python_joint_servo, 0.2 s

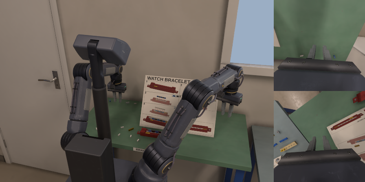R joints 32 8 7 77 -19 87 -1, 383 -473 180, 0 0 -100, 41 91 0, 23. L joints -23 39 -22 73 -8 70 8, 557 177 71, 3 2 -100, -1 100 2, 23. Torso joints 484. Base. Camera -766 -379 887, 84 27 -47, 29 -96 -3
right.servo_j([0.554, 0.133, 0.120, 1.342, -0.329, 1.512, -0.023])
right.gripper.move(0.023)
left.servo_j([-0.401, 0.675, -0.378, 1.281, -0.141, 1.230, 0.148])
left.gripper.move(0.023)
torso.move(0.484)
base.move(0.000, 0.000, 0.000)

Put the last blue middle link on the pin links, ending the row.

left.servo_j([-0.337, 0.733, -0.409, 1.156, -0.107, 1.267, 0.216])
